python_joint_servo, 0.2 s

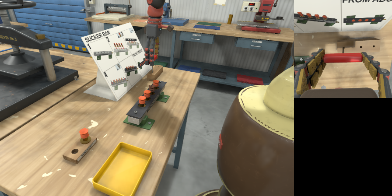R joints 33 24 21 89 -2 45 -23, 546 -344 122, 1 -3 -100, -16 -99 3, 89. Torso joints 252. Camera 368 554 445, 19 -83 -53, -97 -24 2
arm.servo_j([0.580, 0.414, 0.371, 1.545, -0.031, 0.778, -0.402])
arm.gripper.move(0.089)
torso.move(0.252)

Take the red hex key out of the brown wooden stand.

arm.servo_j([0.580, 0.394, 0.356, 1.544, -0.029, 0.815, -0.403])
arm.gripper.move(0.076)
